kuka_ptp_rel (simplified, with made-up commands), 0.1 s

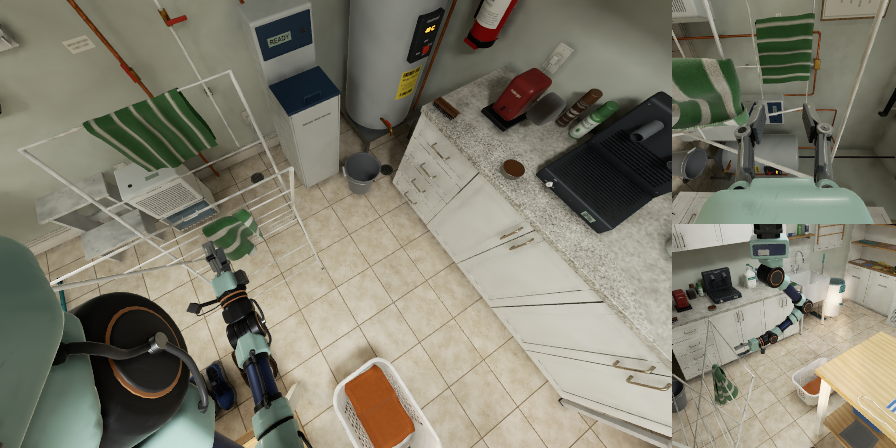R joints -123 -50 119 5 19 -94, -133 220 302, -52 86 -3, -2 3 100, 48. Torso joints 548. Base. Camera 200 56 925, 0 36 -93, 100 0 0

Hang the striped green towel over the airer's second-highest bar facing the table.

END
